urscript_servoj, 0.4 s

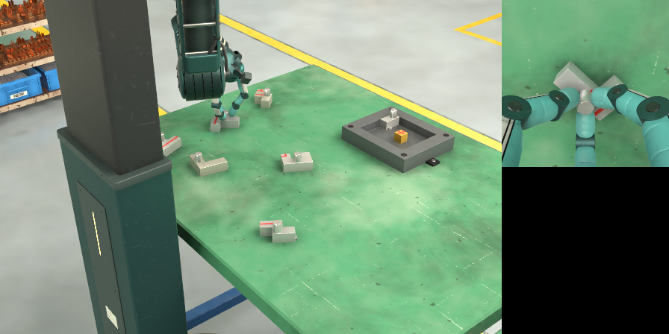R joints -62 2 98 -41 -99 -96, 289 243 40, 0 0 -100, -88 48 0, 12, tips 0 -15 152, 13 7 152, -12 7 152. Torso joints 812. Base. Camera -546 -998 806, 50 69 -53, 80 -60 -2
servoj([-1.0825, 0.0418, 1.7156, -0.7075, -1.7222, -1.6817])
rq_move(233)
set_thumb([0.000, -0.015, 0.152])
set_index([0.013, 0.007, 0.152])
set_middle([-0.012, 0.007, 0.152])
set_torso([0.812])
set_base([0.000, 0.000, 0.0000])

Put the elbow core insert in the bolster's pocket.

servoj([-1.0821, 0.0416, 1.7243, -0.7086, -1.7283, -1.6875])
rq_move(255)
set_thumb([0.000, 0.004, 0.142])
set_index([-0.011, -0.006, 0.137])
set_middle([0.010, -0.006, 0.137])
set_base([0.000, 0.000, 0.0003])
